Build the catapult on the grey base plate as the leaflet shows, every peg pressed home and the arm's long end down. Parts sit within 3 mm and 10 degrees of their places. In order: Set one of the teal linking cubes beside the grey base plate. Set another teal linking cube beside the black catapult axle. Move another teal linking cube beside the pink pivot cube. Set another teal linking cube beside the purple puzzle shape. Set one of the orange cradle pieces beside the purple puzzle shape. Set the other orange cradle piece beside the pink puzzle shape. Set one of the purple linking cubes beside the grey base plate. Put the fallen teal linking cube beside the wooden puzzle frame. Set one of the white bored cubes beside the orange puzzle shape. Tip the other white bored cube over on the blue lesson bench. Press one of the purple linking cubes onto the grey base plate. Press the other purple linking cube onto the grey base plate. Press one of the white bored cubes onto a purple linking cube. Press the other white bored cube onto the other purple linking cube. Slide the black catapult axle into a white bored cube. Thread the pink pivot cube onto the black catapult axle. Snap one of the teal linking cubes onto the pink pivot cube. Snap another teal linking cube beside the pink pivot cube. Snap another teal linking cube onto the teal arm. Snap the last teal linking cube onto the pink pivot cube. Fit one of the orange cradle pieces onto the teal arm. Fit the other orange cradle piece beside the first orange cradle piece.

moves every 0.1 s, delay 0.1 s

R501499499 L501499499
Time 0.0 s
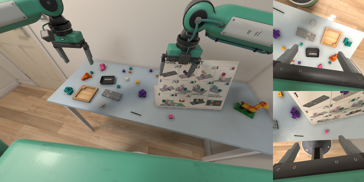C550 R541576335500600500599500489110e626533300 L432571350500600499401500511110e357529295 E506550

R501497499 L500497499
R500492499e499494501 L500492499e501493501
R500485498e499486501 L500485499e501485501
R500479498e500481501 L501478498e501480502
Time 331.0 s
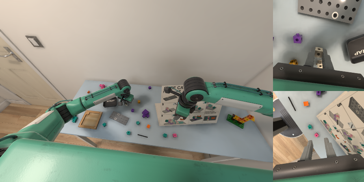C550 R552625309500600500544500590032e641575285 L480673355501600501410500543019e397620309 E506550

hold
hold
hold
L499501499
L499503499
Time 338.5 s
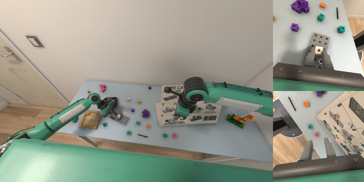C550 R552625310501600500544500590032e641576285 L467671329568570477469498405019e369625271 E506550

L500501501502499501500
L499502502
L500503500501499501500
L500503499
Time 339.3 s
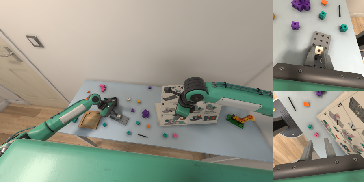C550 R552625310500600500544500590032e641576285 L466672329567572479471500404019e369625271 E506550

L500500499501500500500
L501500498
L501500498
L500501499
L499501500500499499500
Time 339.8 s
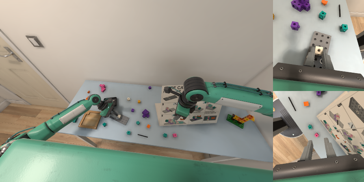C550 R552625310500600500544499590032e641576285 L467673329567572480471500404019e369625271 E506550

L499501500500498500500
L499501500500498501500e498497501
L499501499500498501500
L500501499
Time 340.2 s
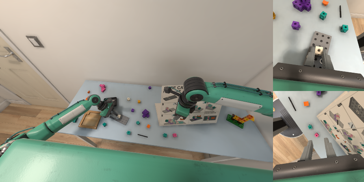C550 R552626310500600500544499590032e641576285 L466673329567571481473500404019e368625271 E506550

hold
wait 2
L500501499500499501500
L500502499500498501500
L500503499500497501500
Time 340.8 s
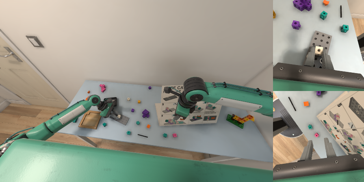C550 R552626310500600500544499590032e641576285 L467673329567571481474500403019e368625270 E506550

L500505499
L500506499500498501500
L500507499500497501500
L500506499500497501500
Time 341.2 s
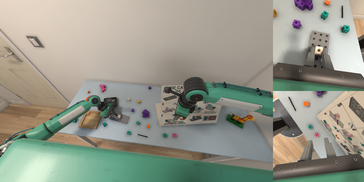C550 R552626310500600500544499590032e641576285 L466673330568571483476500403019e368625270 E506550

L500505499500498501500
L500504499500498501500
hold
hold
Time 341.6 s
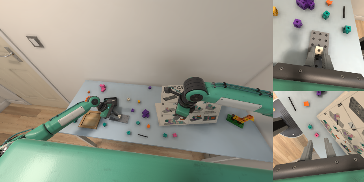C550 R552626310500600500544499590032e641576285 L467674330568571485479500402019e367625269 E506550

L500502500495500502500
L500501500489501503500
L500501500486501503500
L500504499486501504500
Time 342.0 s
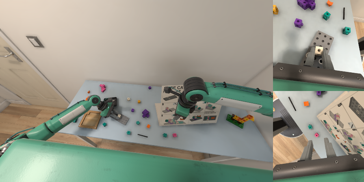C550 R552626310500600500544499590032e641576286 L467673330568571483480495402019e369625271 E506550

L500504498490500503500
L499504498
L499502497498501501500
L499499497501501500500
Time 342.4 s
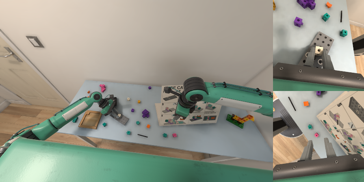C550 R552626310500600500544499590032e641576285 L467672331566570473480482404019e371626275 E506550

L500494499507500498500
L500493498511500498500
L500495498512500498500
L500498498511500497500
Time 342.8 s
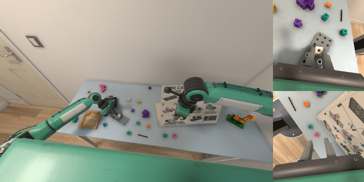C550 R552625310500600500544500590032e641576285 L467671330566571478479490403019e369625272 E506550

hold
hold
L500499500501500500500
hold
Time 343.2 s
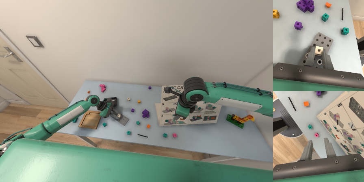C550 R552625310501600500544499590032e641576285 L467671329568571485479500402019e367624269 E506550

hold
L495489500503502500500
L488479502508506499500
L475478505517513498500
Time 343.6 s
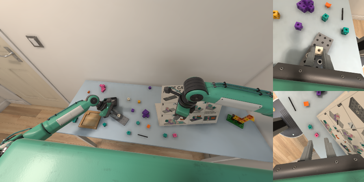C550 R552625310500600500544500590032e641576285 L466669330568572486478502403019e366623269 E506550

L465482508524518497500
L460486510527520497500
L459489510527521498500
L458493510528522499500
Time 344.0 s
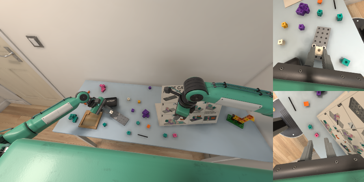C550 R552625310500600500544500590032e641576285 L452661333568573493456533416019e356613265 E506550

L458495510528522500500
L458497510528522501500
L458498510529522502500
L458500510528522502500
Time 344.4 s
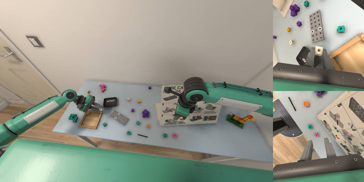C550 R552625310500600500544500590032e641576285 L433659338568574502435561455019e349603258 E506550

L459500509528522503500
L459501510528521504500
L459503510528521504500
L458504510528522505500
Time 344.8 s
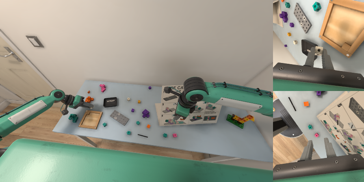C550 R552625310501600500544500590032e641576285 L415660343567573512426567506019e345596252 E506550

L458506510528522506500
L459507510528521507500
L460508510528521508500
L460511510528520508500
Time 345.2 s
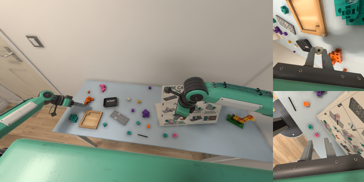C550 R552625310501600500544500590032e641576285 L396663348566572521431548555019e345598247 E506550

L461513510527520508500
L466514508523517508500
L474515506519513508500
L485517504512508505500
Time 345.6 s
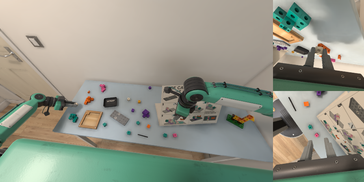C550 R552625310501600500544499590032e641576285 L379668352566569530448513585019e350607246 E506550

L495516501505504502500
L500510499501501501500
hold
hold
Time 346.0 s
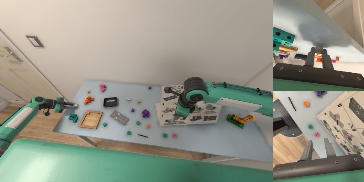C550 R552625310501600500544499590032e641576285 L375675353565569533455501589019e353612247 E506550

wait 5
L501498499
hold
hold
L501499499
L501501499
L501502499
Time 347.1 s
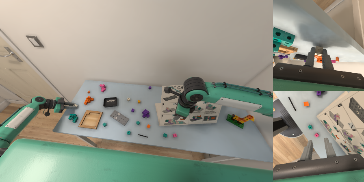C550 R552625310501600500544499590032e641576285 L375675353565569532454501589019e352612247 E506550

L501503499
L501503499
L501502499
L501499499
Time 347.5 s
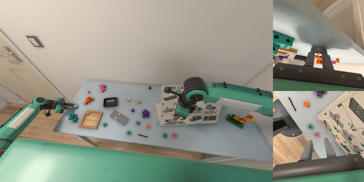C550 R552625310501600500544499590032e641576285 L375677353565569533454501589019e353613248 E506550

hold
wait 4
L500499499500500500513
hold
hold
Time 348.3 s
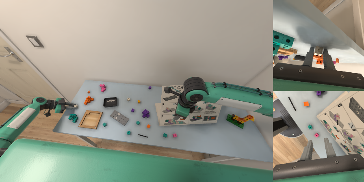C550 R552626310501600500544499590032e641576285 L375677353565569532454501589032e353613248 E506550

hold
L501498499
L497492497
L490482494
L495470494496497499500
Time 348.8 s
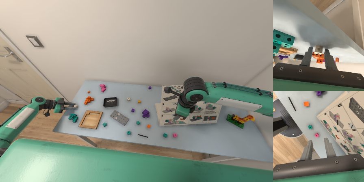C550 R552626310501600500544500590032e641576285 L374675352565569532454501589032e353612247 E506550

L511459499490493496500
L528455504483488494500
L540457507477483493500e487472514
L546464509474481492500e491476521
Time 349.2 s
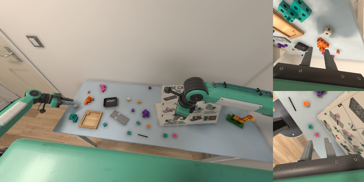C550 R552625310501600500544499590032e641576285 L380658353565570528443521580032e347603246 E506550

L549471509472479492500
L549479509472478492500
L549484509472478493500
L550488510471479494500
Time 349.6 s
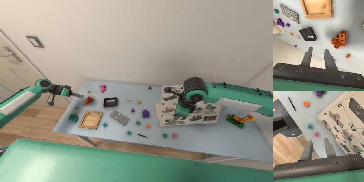C550 R552626310501600500544499590032e641576285 L401647358566573519428555543032e345595256 E506550

L550492510471479495500
L550496510471478495500
L550499510471478496500
L550502510471478498500
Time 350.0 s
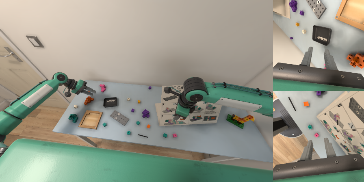C550 R552626310501600500544499590032e641576285 L423645363567573507427568491032e352603270 E506550

L550505510471478499500
L550508510472477499500
L549512510472478500500
L549517510471478501500
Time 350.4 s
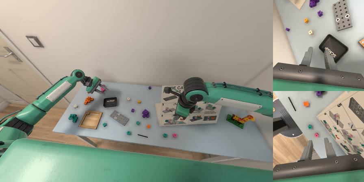C550 R552626310501600500544499590032e641576285 L445648367568573497440554441032e364611284 E506550

L549521510471478502500
L547527509472479502500
L543533509474480503500
L534533507480484503500
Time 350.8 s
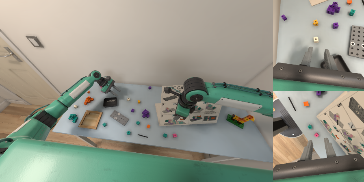C550 R552626310501600500544499590032e641576285 L466659372568572486463518409032e381619297 E506550

L523528504487490502500
L511517501493494501500
L503506499
hold
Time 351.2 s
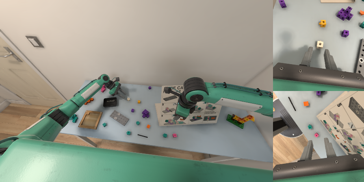C550 R552626309500600500544500590032e641576285 L475670373569571483476500403032e392624301 E506550

hold
L500499500
hold
hold
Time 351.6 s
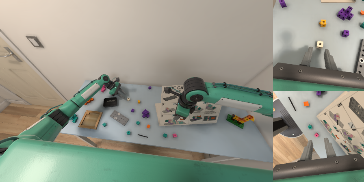C550 R552626310500600500544500590032e641576285 L475670374569571483476500403032e392624301 E506550

hold
L499499499
L498499499
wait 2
L501500499
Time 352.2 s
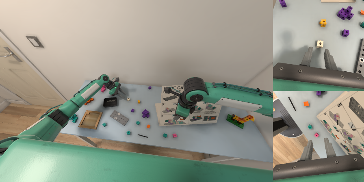C550 R552626310500600500544500590032e641576285 L474670374569571483476500403032e392624301 E506550

L506504497499500500500
L511509494499500499500
L513511493499500499500
L513511494499500499500
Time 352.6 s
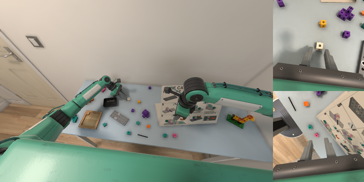C550 R552626310500600500544500590032e641576285 L477673372569570482476499403032e394626301 E506550

L512510495
L509508496
L504504498e502500502
hold
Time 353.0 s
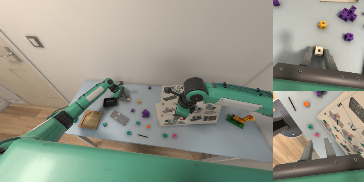C550 R552626310500600500544500590032e641576285 L482677371570569482476499403032e397628301 E506550

hold
hold
L500499499500500500468
hold
hold
